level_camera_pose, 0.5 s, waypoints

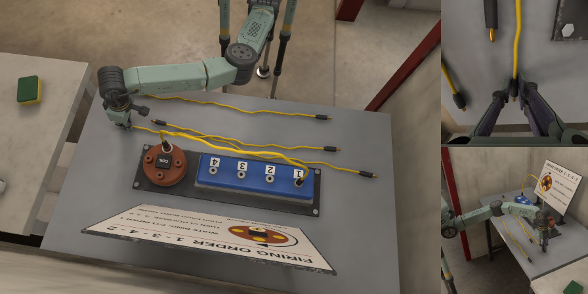R -331 901 452, -15 99 3, -20 0 -98, 15. Base. Camera 922, -2 93 38, 100 2 0
R417725363485599503480500402015 B500500500

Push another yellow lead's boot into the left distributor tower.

R420711362484599496476492403000
